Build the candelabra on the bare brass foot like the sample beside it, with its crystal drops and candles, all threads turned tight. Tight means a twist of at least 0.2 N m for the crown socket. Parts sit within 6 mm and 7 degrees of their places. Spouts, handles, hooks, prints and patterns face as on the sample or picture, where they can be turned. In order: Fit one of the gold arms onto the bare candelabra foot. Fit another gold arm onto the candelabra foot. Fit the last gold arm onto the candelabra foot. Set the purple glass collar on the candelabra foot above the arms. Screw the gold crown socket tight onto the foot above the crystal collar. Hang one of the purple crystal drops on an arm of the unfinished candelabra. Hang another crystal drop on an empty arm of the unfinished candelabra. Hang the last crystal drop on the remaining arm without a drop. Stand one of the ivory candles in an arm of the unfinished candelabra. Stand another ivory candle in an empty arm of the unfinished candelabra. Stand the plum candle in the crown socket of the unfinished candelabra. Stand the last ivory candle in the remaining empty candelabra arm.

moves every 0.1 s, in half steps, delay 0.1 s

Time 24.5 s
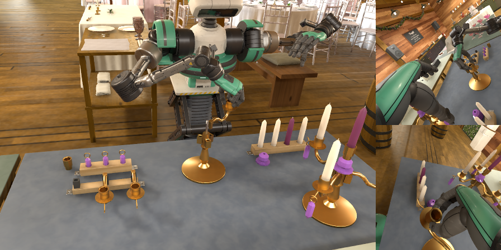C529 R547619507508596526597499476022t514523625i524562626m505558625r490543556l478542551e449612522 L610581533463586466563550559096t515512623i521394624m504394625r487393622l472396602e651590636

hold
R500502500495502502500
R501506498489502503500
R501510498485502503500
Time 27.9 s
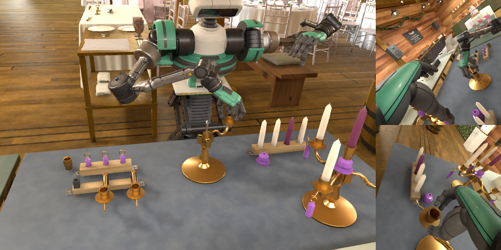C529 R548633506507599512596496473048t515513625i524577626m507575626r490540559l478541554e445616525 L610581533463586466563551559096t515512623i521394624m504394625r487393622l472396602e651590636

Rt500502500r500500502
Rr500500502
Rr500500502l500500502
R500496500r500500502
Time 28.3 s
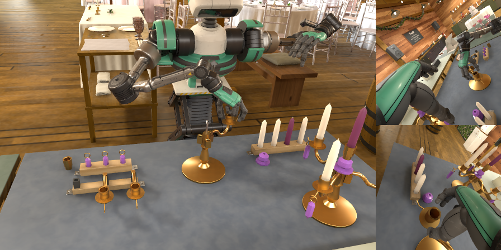C529 R548633506507599512596496473056t515511625i524582625m507582626r490540563l479539558e445616525 L610581533463586466563551559096t515512623i521394624m504394625r487393622l472396602e651590636

R500480500r500500502
R497462498r500500502
R481450485497502501500e491472491
R460448469496506503500
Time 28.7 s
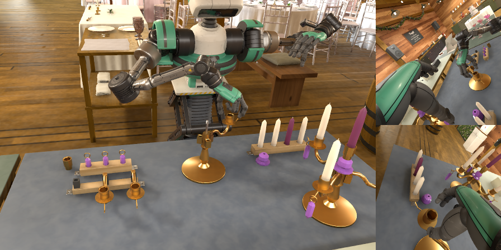C529 R547627505507599512596496473056t515512625i524582625m507582626r490540566l478539560e445615524 L610581533463586466563551559096t515512623i521394624m504394625r487393622l472396602e651590636

R433458449494512503500
R412472432493514505500
R401482424492516507500
R401488424492516507500
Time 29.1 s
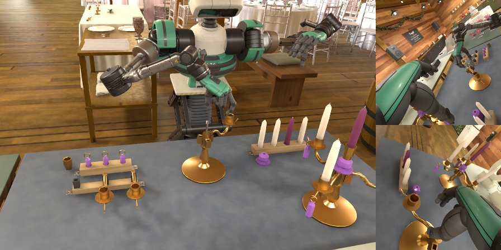C529 R532619493505600506593497465056t515512625i524582625m507582626r490540566l478539560e438609526 L610581533463586466563551559096t515512623i521394624m504394625r487393622l472396602e651590636

R401492424492516507500
R401494424491514509500
R402496422491514509500
R402498422491516509500
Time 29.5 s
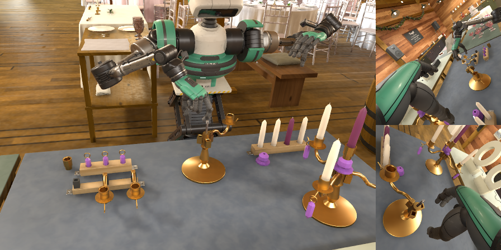C529 R510618477501600500589499455056t515512625i524582625m507582626r490540566l478539560e428604532 L610581533463586466563551559096t515512623i521394624m504394625r487393622l472396602e651590636

R402498422491516509500e477482517
R401500424491516509500e482480513
R401500424491516509500e489486508
R402504422491516509500e494490503
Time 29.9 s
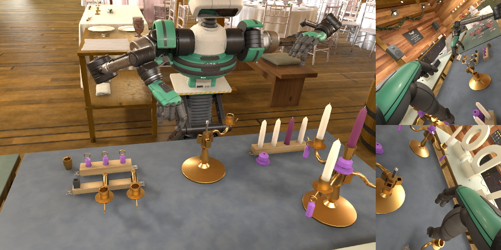C529 R489618460495600494583501444056t515512625i524582625m507582626r490540566l478539560e423601535 L610581533463586466563551559096t515512623i521394624m504394625r487393622l472396602e651590636

R403516423491516509500
R405530424492516509500
R411548430493514508500
R418564434493512508500
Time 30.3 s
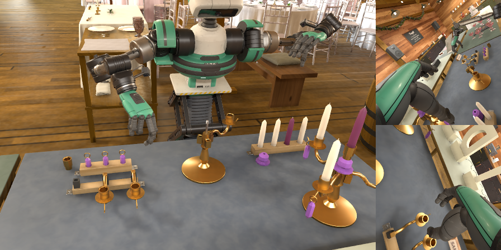C529 R468622444488599490576503435056t515512625i524582625m507582626r490540566l478539560e422600535 L610581533463586466563551559096t515512623i521394624m504394625r487393622l472396602e651590636

R423576436493512508500
R426580440493512508500
R435574448493510508500
R447564456494510506500
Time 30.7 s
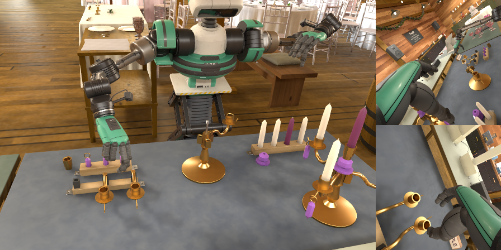C529 R451638431482598488570504429056t515512625i524582625m507582626r490540566l478539560e426603533 L610581533463586466563551559096t515512623i521394624m504394625r487393622l472396602e651590636

R468552471
R487542486496502503500
R500524496
hold
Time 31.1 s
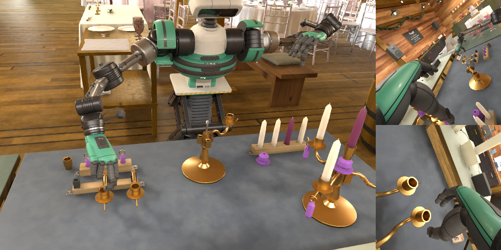C529 R444648426479597486567504426056t515512625i524582625m507582626r490540566l478539560e429606531 L610581533463586466563550559096t515512623i521394624m504394625r487393622l472396602e651590636

R502500501
hold
hold
hold
R502520501t500504500i500495500m500495500
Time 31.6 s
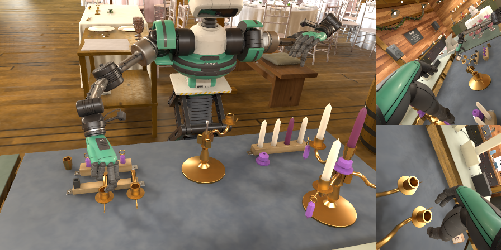C529 R444649426479597486568504426056t515512625i524582625m507582626r490540566l478539560e429606531 L610581533463586466563550559096t515512623i521394624m504394625r487393622l472396602e651590636

R503538502501500498500
R502548501t500504500i500495500m500495500
R500542500t500504500i500495500m500494500
R499526502t500504500i500495500m500494500
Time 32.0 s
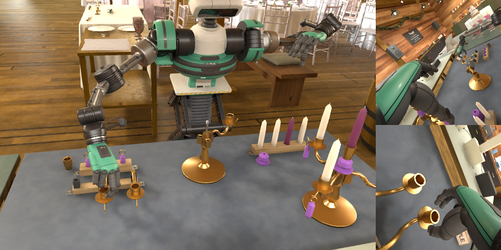C529 R445657426480597486568504426047t515515625i524577626m507577626r490540566l478539560e430609532 L610581533463586466563550559096t515512623i521394624m504394625r487393622l472396602e651590636

Rt500505500i500495500m500494500
Rt500505500i500495500m500494500
Rt500505500i500495500m500494500
Rt500505500i500494500m500494500
